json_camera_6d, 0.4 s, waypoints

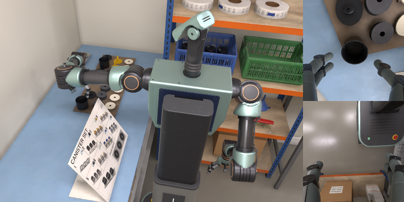R 407 416 1646, -4 75 66, -99 -14 10, 126, tips 0 -75 146, 12 74 147, -12 74 147. L -430 -48 1709, -9 81 57, 89 33 -32, 86, tips 0 53 145, 12 -51 147, -12 -51 146. Base. Camera 2070, 3 -75 -66
{"right": {"position": [0.407, 0.416, 1.646], "rotation": [-0.168, 0.649, -0.742, -0.985, -0.137, 0.103], "gripper": 0.126, "thumb": [0.000, -0.075, 0.146], "index": [0.012, 0.074, 0.147], "middle": [-0.012, 0.074, 0.147]}, "left": {"position": [-0.430, -0.048, 1.709], "rotation": [0.453, -0.478, 0.752, 0.886, 0.331, -0.324], "gripper": 0.086, "thumb": [0.000, 0.053, 0.145], "index": [0.012, -0.051, 0.147], "middle": [-0.012, -0.051, 0.146]}, "base": [0.000, 0.000, 0.000]}

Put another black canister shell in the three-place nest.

{"right": {"position": [0.407, 0.416, 1.646], "rotation": [-0.168, 0.649, -0.742, -0.985, -0.137, 0.103], "gripper": 0.126, "thumb": [0.000, -0.075, 0.146], "index": [0.012, 0.074, 0.147], "middle": [-0.012, 0.074, 0.147]}, "left": {"position": [-0.431, -0.032, 1.719], "rotation": [0.453, -0.478, 0.752, 0.887, 0.330, -0.324], "gripper": 0.086, "thumb": [0.000, 0.052, 0.145], "index": [0.012, -0.051, 0.147], "middle": [-0.012, -0.052, 0.146]}, "base": [0.000, 0.000, 0.000]}
